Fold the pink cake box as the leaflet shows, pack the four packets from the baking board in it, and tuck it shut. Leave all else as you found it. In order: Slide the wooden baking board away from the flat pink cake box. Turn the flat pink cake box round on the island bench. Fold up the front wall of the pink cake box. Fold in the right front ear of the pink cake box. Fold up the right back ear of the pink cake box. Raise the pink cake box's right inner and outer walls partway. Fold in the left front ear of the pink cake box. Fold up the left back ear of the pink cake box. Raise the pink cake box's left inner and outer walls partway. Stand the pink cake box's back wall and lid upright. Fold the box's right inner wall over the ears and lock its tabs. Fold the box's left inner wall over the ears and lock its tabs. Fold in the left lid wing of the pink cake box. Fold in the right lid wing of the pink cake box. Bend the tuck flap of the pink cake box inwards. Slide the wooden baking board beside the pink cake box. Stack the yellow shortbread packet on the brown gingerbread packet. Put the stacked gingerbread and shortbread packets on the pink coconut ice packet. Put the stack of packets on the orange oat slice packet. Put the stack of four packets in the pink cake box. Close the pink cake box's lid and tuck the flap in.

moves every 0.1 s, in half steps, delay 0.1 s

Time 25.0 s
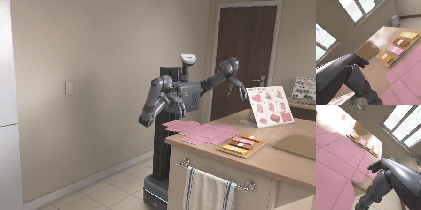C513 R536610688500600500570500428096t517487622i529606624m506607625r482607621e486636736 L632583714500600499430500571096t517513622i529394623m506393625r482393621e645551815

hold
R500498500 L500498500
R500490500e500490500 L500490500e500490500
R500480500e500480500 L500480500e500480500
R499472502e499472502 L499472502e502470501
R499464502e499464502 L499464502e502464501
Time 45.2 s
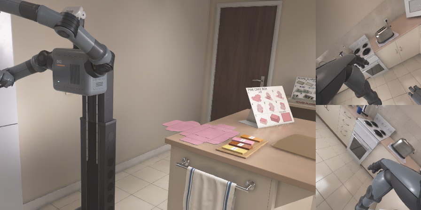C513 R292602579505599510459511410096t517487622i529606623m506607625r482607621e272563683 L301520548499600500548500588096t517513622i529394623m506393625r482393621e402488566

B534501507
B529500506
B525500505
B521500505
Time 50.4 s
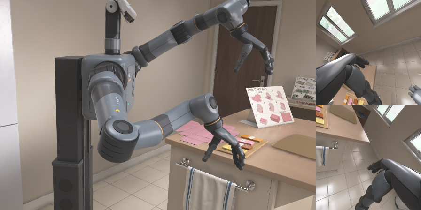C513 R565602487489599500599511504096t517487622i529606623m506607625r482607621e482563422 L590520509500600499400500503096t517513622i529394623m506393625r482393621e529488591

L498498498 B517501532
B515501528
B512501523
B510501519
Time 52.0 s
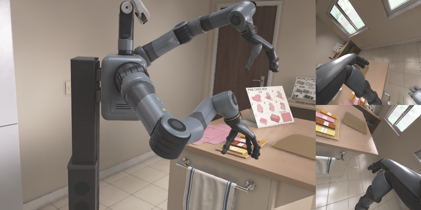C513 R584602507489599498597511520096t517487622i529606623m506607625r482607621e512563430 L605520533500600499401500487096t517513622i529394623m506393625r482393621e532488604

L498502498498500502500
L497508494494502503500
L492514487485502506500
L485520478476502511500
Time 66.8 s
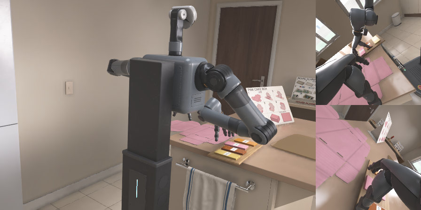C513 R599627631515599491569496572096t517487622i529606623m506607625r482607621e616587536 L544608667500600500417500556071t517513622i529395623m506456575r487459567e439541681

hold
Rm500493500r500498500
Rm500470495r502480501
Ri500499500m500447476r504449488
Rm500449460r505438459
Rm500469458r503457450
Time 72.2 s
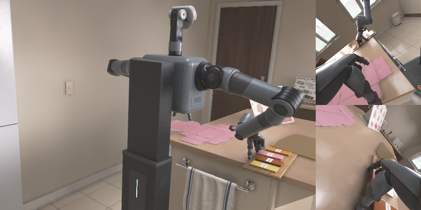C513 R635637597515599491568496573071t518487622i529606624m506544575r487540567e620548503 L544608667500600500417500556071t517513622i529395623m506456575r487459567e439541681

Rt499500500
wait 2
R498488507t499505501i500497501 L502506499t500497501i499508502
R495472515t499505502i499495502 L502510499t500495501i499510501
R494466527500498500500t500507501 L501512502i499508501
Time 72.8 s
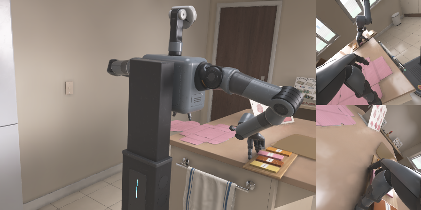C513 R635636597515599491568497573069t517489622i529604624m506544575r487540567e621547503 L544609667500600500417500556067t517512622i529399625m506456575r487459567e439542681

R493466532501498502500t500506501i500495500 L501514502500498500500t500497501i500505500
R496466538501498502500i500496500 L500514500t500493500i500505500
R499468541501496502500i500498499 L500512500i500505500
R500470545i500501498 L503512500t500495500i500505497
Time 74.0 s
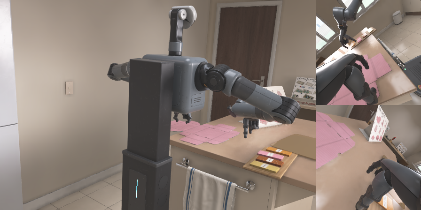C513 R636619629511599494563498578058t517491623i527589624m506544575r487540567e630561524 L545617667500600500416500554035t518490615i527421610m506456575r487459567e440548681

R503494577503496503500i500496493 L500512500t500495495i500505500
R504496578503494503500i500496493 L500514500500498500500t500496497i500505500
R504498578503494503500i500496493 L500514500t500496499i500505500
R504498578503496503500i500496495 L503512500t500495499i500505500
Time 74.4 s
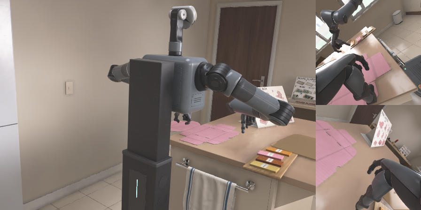C513 R637617648508600495559499580055t517491623i527581613m506544575r487540567e632568543 L545620668500600500416500554025t518484608i526428609m506456575r487459567e440551680

R507498578503496503500i500495497 L503512500t500495500i500505500
R506502577503494503500i500495499 L502512499t500496500i500505500
R504502578503494503500e497500569 L500514500500498500500t500497500i500505500
R503504577503494503500i500495500e494498569 L500514500t500497500i500505500
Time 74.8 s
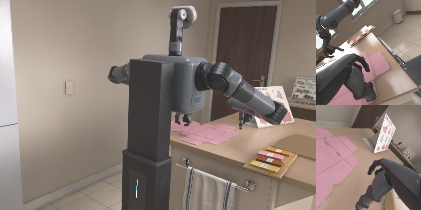C513 R638618666505600496556500583052t517491623i527575609m506544575r487540567e631570558 L546623668500600500415500553017t518479608i526434609m506456575r487459567e441553680

R505504575504496502500i500495500e490500567 L500512500t499496500i499505500
R505508575504496502500i500495500 L502512499t499496500i499505500
R506508574503496503500i500495500 L502512499t500496500i500505500
R505512573503496503500i500495500 L500514500t500496500i499505500
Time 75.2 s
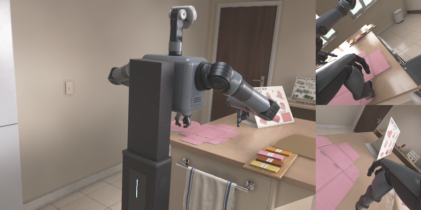C513 R639619681503600498554500584049t517491623i526570609m506544575r487540567e629570570 L546626668500600500415500553010t517475608i525440609m506456575r487459567e441555680

R505514570504496502500i500495500 L501514502500498500500t500496500i499505500
R504518565504496502500i500495500 L503512500t500496500i500505500
R506522561503496500500i500495500 L502512499t500496500i499505500
R505530554501496502500i500495500 L500512500t500495500
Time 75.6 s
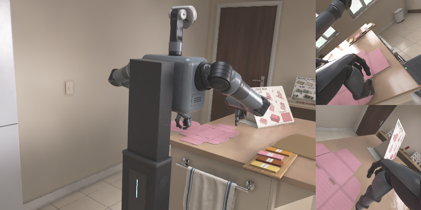C513 R640623698501600499550501586046t517491623i525563609m506544575r487540567e622569588 L546629668500600500415500552001t517469608i524447609m506456575r487459567e442557679

R502534546i500495500 L500512500t500495500
R503540531503498500500i500495500 L502514499t500495499
R503540519i500495500 L502512499t500495499
R502526506i500495500 L500506500t500495500
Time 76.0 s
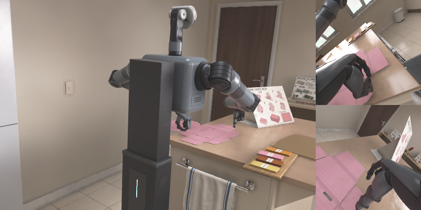C513 R640630707500600499548501587042t517491623i525557609m506544575r487540567e615568598 L546632668499600500415500552000t517464608i524449609m506456575r487459567e442559679

Ri500495500 L500502500500498500500t500495500
Rt500517503i499493495m500500499r500500499 Lt500500499i500501499
R500500500t500504500i500498499m500500501r500499500 Lt501498498i500503498m500500498r500500498
Rt500504500i500500501m500500501r500500501 Lm500500497r500500497
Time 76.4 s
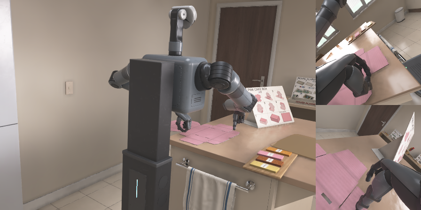C513 R641632707500600500548500587031t517499625i524549607m506544574r487540566e614569598 L547633668499600500414500551000t517461608i524449609m506456575r487459567e442559679

Rr500500501 Lm500500497r500500497
Rt500501499i500500501 Lm500500497r500500497
Rt500503500m500500499 Lm500500497r500500497
hold
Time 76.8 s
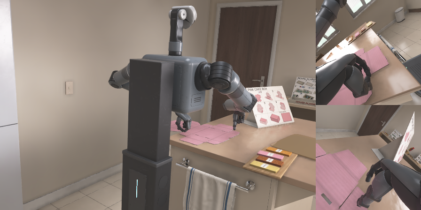C513 R640632707500600500548500587031t517499624i524550609m506544576r487540567e614569598 L547633668500600500414500551000t517461607i524450609m506456571r487459563e442559679

Rt500504498
Lm500500499
Rt500503497
Rt500505493 Lr500499500
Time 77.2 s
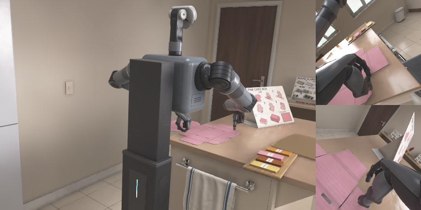C513 R640632707500600500548500587026t517504622i524550609m506544575r487540567e614569598 L547633668500600500414500551000t517461607i524450609m506456569r487459562e442559679

Rt500505493
Rt500504493
Rt500504493
Rt500504494
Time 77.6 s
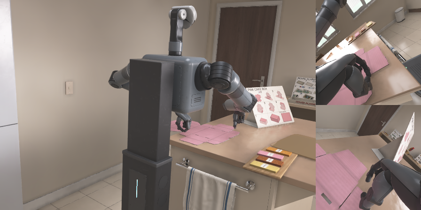C513 R640632707500600500548500587019t517512612i524550609m506544575r487540567e614569598 L547633668500600500414500551000t517461607i524450609m506456569r487459562e442559679

Rt500505495
Rt500505497
Rt500505498 Lt500498499
Rt500504499
Rt500505500
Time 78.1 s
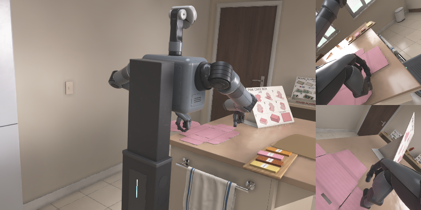C513 R640632707500600500548500587013t518518608i524550609m506544575r487540567e614569598 L547633668500600500414500551000t517461607i524450609m506456569r487459562e442559679

Rt500505500
Rt500505500
Rt500505500
Rt500505500
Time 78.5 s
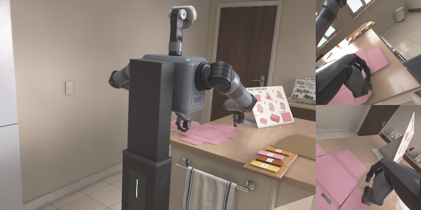C513 R640632707500600500548500587006t518524608i524550609m506544575r487540567e614569598 L547633668500600500414500551000t517461607i524450609m506456569r487459562e442559679

Rt500505500
Rt500505500
Rt500505500 Lt501499499
Ri501510500
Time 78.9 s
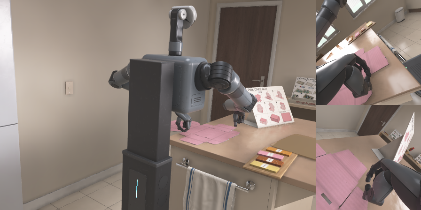C513 R640632707500600500548500587000t518531608i524550609m506544575r487540567e614569598 L547633668500600500414500551000t517461607i524450609m506456569r487459562e442559679

Rt500501500i501511500
R502502499t500504500i500498500 L500500500i500501499
Rt500506500i500495500 L501502502
R500502497t500506500 L500502503
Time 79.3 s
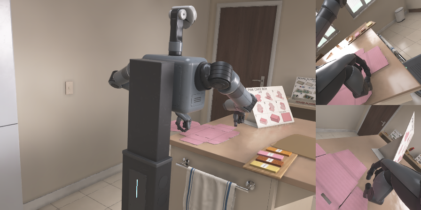C513 R641633707500600500548500587000t518534608i525555609m506544575r487540567e614569598 L547633668500600500414500551000t517461607i524450608m506456569r487459562e442559679

Rt500505500i500497500 L498502501
R502502499t500504500 L498502501
Rt500504500 L501502502
R500502500t501506496i500494496m500500499r500500498 L501502502
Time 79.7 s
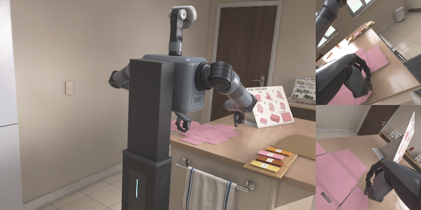C513 R641633707500600500548500587000t518540609i524552610m506544575r487540567e614569598 L547633668500600500414500551000t517461607i524450608m506456569r487459562e442559679

Rt500502498i500496498m500500497r500500497
R500502497t500502498r500500497 L498502501t500498500
R500502497m500500497r500500497 L500502503
R502502499m500500497r500500497 L500502503i500502499
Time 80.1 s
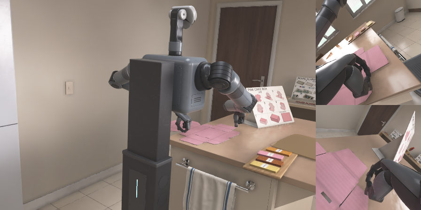C513 R641634707500600500548500587000t517540608i524550609m506544572r487540564e614569598 L546634669499600500414500551000t517461607i524450608m506456569r487459562e442559679

R502502499i500498499r500501498
Rt501502499 L500502500t501498499
R500502497m500500499 L500502500
L501502502
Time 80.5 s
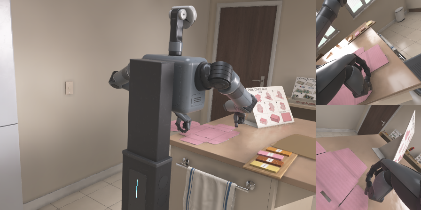C513 R641634706500600500548500587000t517540608i524550609m506544569r487541562e614569597 L547634669499600500414500551000t517461607i524450608m506456569r487459562e443560679

R502502499t500502499 L501502502
hold
Ri500499499
L498500501t500499499
hold
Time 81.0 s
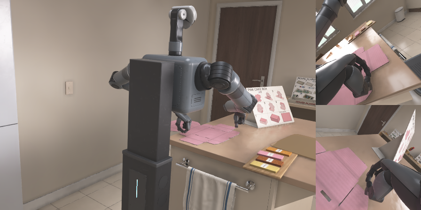C513 R641634706500600500548500587000t517540608i524551609m506544569r487541562e614569597 L547635669500600500414500551000t517461607i524450608m506456569r487459562e443560679

L500500500
R499502498 L502502499i500501499
R500512500 L500510500
R500520500 L500518500
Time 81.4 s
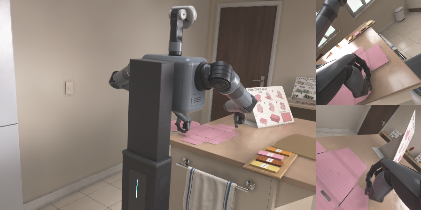C513 R641635706500600500548500587000t517540607i524551609m506544569r487541562e614570597 L547635670500600500414500551000t517461607i524450608m506456569r487459562e443560679

R500522500 L500522500
R502520499 L500520500
R500518500 L499516498
R500516500 L499514498t501498500i500502500
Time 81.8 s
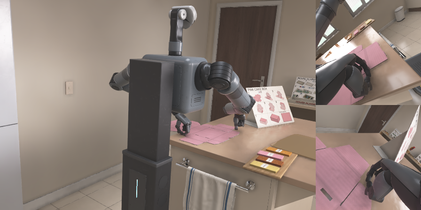C513 R641640706500600500548500587000t517540607i524551609m506544569r487541562e611571599 L547639670500600500414500551000t517461607i524450608m506456569r487459562e444563678

R500510500 L500512500
R500508500i500498499 L500510500i500502500
R500508500t501503498i500496497m500500498r500500497 L498508501500500500500t502489495i499509494
Rt501505497i499494496r500500498 L498506501t504481490i499516488m500500499r500500499
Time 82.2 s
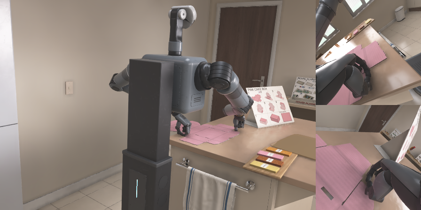C513 R641641706500600500548500588000t516540607i524551609m506544569r487541562e610571600 L547640669500600500414500551000t517461607i524451608m506456569r487459562e444563678

Rt503513492i499487490m500500499 Lt505478487i499518485m500500497r500500497
Rt505521487i499481484m500500499r500501499
Rm500501498r500501498 Lt504488493i499511492m500500497r500499497
Rt505516490i499485487m500500497r500501497 Lt504494498i499505497m500499500r500500499
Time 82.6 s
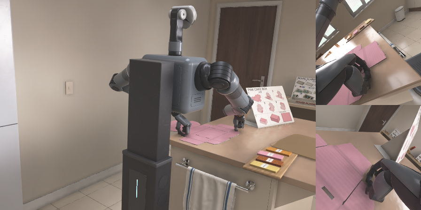C513 R641641706500600500548500588000t516542605i524549607m506544567r487541559e610571600 L547641669500600500414500551000t514456605i524453607m506456566r487458559e444563678

Rt504507496i500493494m500500497 Lt505492497i500507496m500500501r500500501
R500502500t504503498i500496497m500500497r500501498 Lt505490495i499509494
Rt503500500i500499499m500500497r500501498
R499502496t502496502i500503502m500501497r500501498 L507504499t505492496i500507495
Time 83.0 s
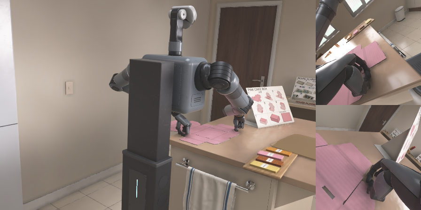C513 R641642706500600500548500587000t514544604i524548606m506544563r486543556e610571599 L547641669500600500414500551000t514457606i524453607m506456567r487458559e444563678

R496504490t501495502i500503502m500501500r500501500 L519502497m500500501
R503504482m500500503r500499503 L528502492t505490495i499509494
R517506474t502501500i500497498m500499506r500498504 L529502488t505488494i499509493
R525506465t503508495i499490492r500498504 L529502485t505490495i500508494
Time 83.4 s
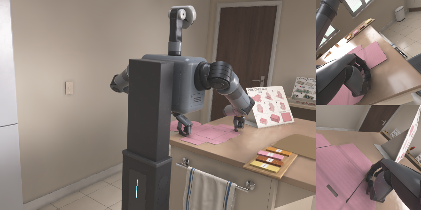C513 R641641704501600500548500587000t514542604i524551608m506545562r486543556e612572597 L549641668500600499414500551000t514458606i524453607m506456567r487458559e446566678

R536506453t505516489i499483485m500500502r500500501 L531502484t504493497i499505496r500500501
R540504442t506516490i499483487m500501499r500501499 L528502486t504492497
R543504431t506514492m500501498r500501498 L523502493t505491496i500506495
R538504425t506511495i499487491m500500498 L518502506i500507495
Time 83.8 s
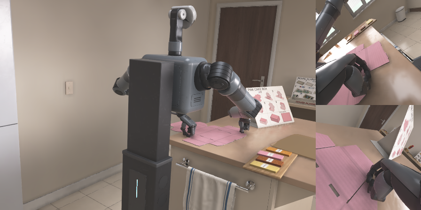C513 R648642695501600500549500587000t514548601i524546604m506545566r487542559e619574587 L555640665500600499414501551000t514458606i524453607m506456568r487458560e449570678

R531504420t503491507i501508506 L510502518t505490495
R525502420i501509507m500499504r500498504 L502502530t504491496
R517504422m500499507r500498506 L497502537
R508508421498500501500t504500501i500499500 L497502542t504493497i499506496
